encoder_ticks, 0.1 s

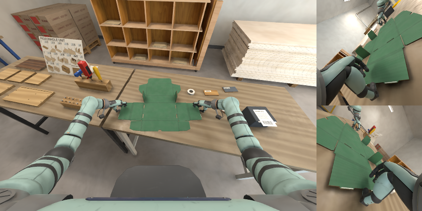R joints 26 28 0 67 97 -77 -46, 536 -271 11, 16 23 -96, 56 78 28, 20, tips 11 16 92, 14 60 92, 5 37 62. L joints 26 29 -6 68 98 -72 -45, 538 250 11, 16 -23 -96, -55 79 -28, 20, tips 11 -16 92, 14 -61 91, 5 -37 62. Torso joints 334. Base. Head 0 49. Camera 94 0 608, 62 0 -78, 0 -100 0
2340,2366,2042,2814,3152,1172,1524,20,11,16,92,14,60,92,5,37,62,2347,2382,1975,2827,3161,1224,1536,20,11,-16,92,14,-61,91,5,-37,62,334,0,0,2048,2049,2605

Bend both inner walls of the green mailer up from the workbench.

2324,2364,2058,2855,3183,1174,1528,18,15,18,91,14,60,92,5,36,63,2331,2380,1992,2867,3189,1229,1536,17,15,-18,90,14,-60,91,5,-37,63,334,0,0,2048,2049,2605
